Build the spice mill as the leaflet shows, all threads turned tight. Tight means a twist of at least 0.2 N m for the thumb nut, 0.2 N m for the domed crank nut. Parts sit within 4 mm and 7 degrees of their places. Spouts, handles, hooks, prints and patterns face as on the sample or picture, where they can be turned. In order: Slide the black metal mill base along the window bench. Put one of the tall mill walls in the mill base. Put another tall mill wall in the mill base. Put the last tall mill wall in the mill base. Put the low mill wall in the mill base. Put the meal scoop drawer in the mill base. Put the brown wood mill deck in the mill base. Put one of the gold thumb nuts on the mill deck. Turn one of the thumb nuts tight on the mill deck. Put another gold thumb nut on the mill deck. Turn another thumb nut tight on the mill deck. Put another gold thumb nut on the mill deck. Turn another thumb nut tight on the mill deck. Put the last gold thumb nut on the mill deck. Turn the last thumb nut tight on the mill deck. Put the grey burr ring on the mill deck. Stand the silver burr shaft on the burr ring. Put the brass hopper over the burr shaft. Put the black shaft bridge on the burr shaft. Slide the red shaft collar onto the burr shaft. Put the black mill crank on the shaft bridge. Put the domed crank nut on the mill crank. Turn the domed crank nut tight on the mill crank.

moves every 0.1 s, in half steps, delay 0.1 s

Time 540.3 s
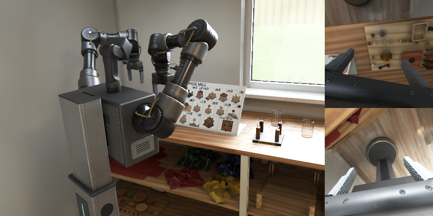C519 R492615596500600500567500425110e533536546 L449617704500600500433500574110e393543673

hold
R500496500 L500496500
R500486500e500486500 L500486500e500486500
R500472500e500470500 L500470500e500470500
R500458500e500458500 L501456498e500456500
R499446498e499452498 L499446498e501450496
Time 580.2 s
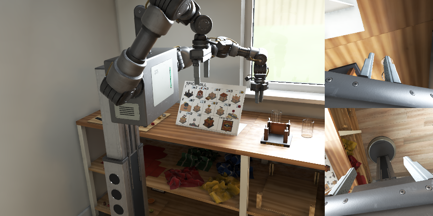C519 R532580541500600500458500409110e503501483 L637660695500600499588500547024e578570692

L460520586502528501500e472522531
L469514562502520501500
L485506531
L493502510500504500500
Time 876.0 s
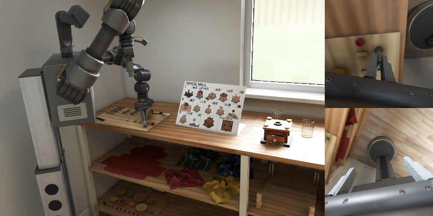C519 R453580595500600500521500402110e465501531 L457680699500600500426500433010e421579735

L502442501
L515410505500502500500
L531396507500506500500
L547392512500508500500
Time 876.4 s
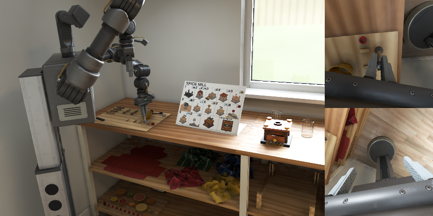C519 R453580595500600500521500402110e465501532 L459668700501600500425500434010e419570736

L552402513500508500500
L547422512502506501500e517452486
L536444506502506501500e520456483
L518470503e509470490
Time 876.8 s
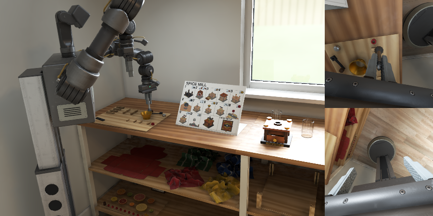C519 R454580595500600500521500402110e465501532 L468651702501600500422500438010e422560734

Le504484495
hold
hold
hold
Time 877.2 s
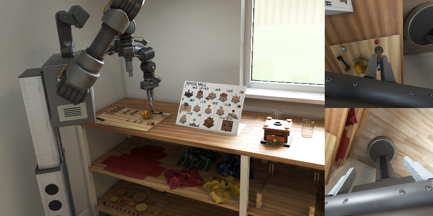C519 R453580595500600500521500402110e465501532 L470648702500600500421501439010e422558733

hold
B500500499
B505500495
B513500488
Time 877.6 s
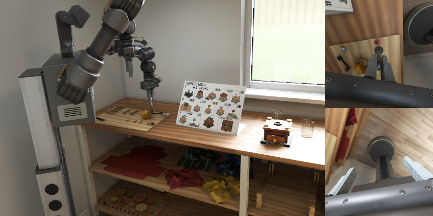C519 R454580595500600500521500402110e465501531 L470648702501600500421501439010e424558733

B524500483
L509502498499500502500 B533500480
L511504499 B542500475
B550500467
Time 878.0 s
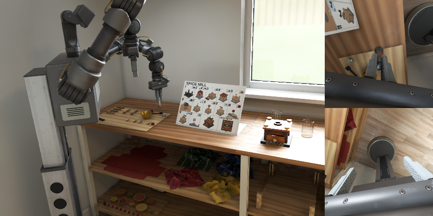C519 R465580590500600500512500401110e473501525 L491648695501600500416501446010e451558730

R502500499 L502500499 B556499460
L501498496 B562499452
B566499448
B569498444
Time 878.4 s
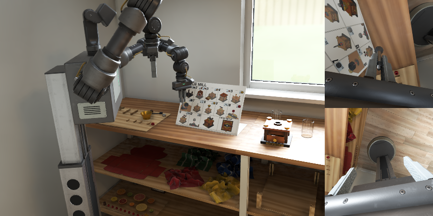C519 R490580580500600500498500400110e490501514 L530648681501600500409500458010e498558720

B569498441
B567498442
L496496499 B566498442
B562498444
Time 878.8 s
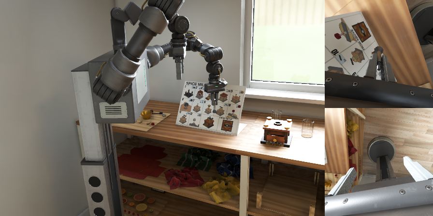C519 R518580564499600500481500402110e505501498 L576649655500600500403500475010e549558700

B558498448
B551499453
B544499460
B536500467
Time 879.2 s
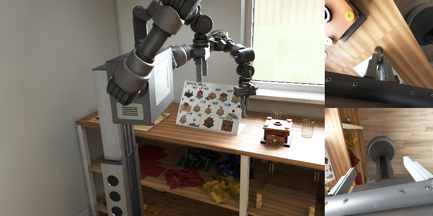C519 R540580544499600500466500406110e515501485 L611649626500600500400500490010e586558678

L493496504 B527500474
B516500484
R493498504 L494496507 B506500492
hold
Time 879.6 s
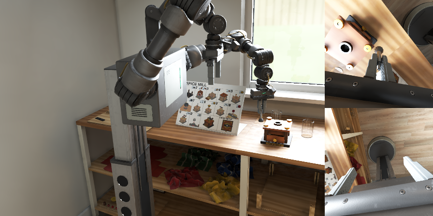C519 R545580538499600500461500408110e517501480 L620649616500600500400500495010e598558669

L494496505
hold
hold
hold
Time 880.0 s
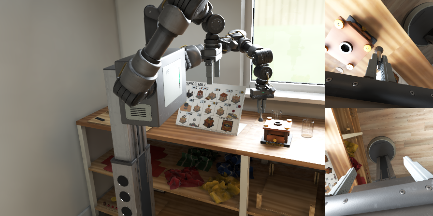C519 R544580539500600500461500408110e517501480 L619648617500600500400500495010e598558669

L533502508500506500500
L567504520501510498500
L601508532501516498500
L615512536500518500500
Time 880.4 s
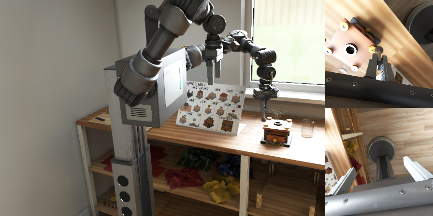C519 R544580538500600500461500408110e517501480 L630649619500600500400500501010e599559667

L601514534502516501500
L576514526501512498500
L540508514
hold
